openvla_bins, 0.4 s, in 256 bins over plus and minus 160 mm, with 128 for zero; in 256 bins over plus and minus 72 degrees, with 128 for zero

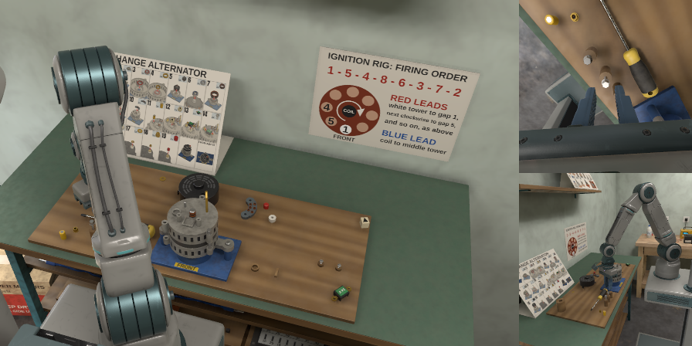R -371 102 1314, -4 75 66, 71 -45 54, 25. Base. Camera 1087, 4 -74 -67

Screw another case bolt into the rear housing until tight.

128 131 130 128 128 128 57 128 128 128
